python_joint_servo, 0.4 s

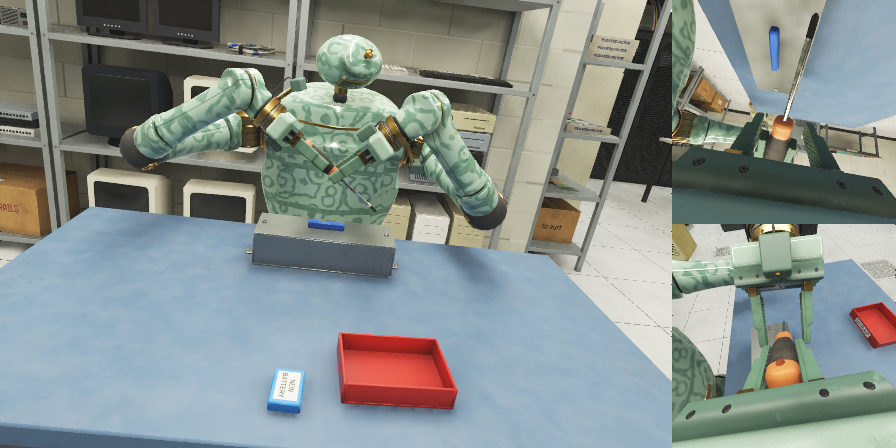R joints 94 40 -50 118 -99 81 -37, 459 -27 233, 8 81 -58, 99 -2 11, 31. L joints 86 23 -39 108 135 -111 21, 464 7 215, -7 -73 -68, 99 -10 0, 55. Torso joints 205. Base. Camera 1380 -23 463, -93 4 -36, 0 99 12
right.servo_j([1.644, 0.693, -0.876, 2.060, -1.727, 1.420, -0.638])
right.gripper.move(0.031)
left.servo_j([1.509, 0.398, -0.678, 1.881, 2.362, -1.929, 0.373])
left.gripper.move(0.055)
torso.move(0.205)
base.move(0.000, 0.000, 0.000)

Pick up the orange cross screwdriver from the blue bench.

right.servo_j([1.644, 0.690, -0.877, 2.056, -1.728, 1.418, -0.638])
right.gripper.move(0.000)
left.servo_j([1.605, 0.518, -0.657, 1.823, 2.566, -2.031, 0.374])
left.gripper.move(0.036)
